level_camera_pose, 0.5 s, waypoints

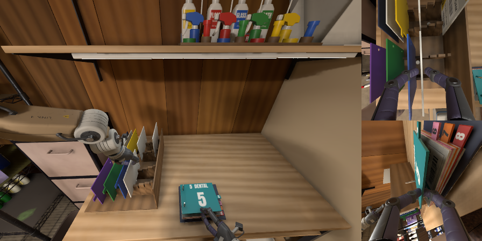R 96 620 234, -51 33 79, 4 93 -36, 0, tips 0 -7 144, 0 7 146. L -242 477 378, -1 93 38, 100 0 4, 11, tips 0 14 146, 0 -14 146. Base. Head -2 32. Camera 1502, 0 53 85, 100 0 0
R524655308449533579504593464000t500500500i500500500 L439619345499593538600500504011t500500500i500500500 B500500500 E500500

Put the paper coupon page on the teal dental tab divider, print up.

R524655308449541576505589455000t500524486i500461471 E501500
